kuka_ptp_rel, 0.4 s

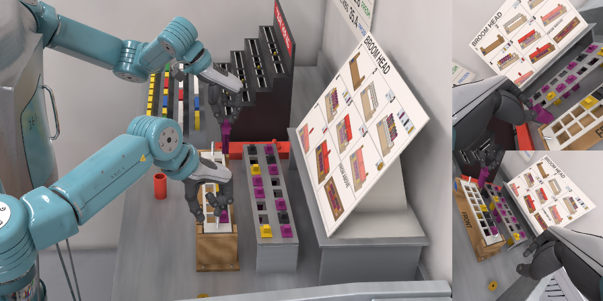R joints 71 66 -60 118 69 -66 24, 490 -263 203, 0 0 -100, 90 43 0, 9, tips 15 30 124, 16 64 125, 6 44 74. L joints 62 18 -47 106 26 -105 52, 539 95 203, 1 0 -100, -100 -2 -1, 0, tips 15 -36 125, 16 -59 126, 7 -44 64. Torso joints 321. Base. Camera 461 -1185 899, 5 85 -52, 100 -5 2

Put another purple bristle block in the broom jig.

R: GRIP(9.0)
L: PTP_REL {A1 -3.95, A2 1.12, A3 -1.20, A4 4.44, A5 -2.23, A6 -0.18, A7 2.68}
L: GRIP(0.2)
L: SET_middle({middle_x 0.1, middle_y -1.1, middle_z -1.2})
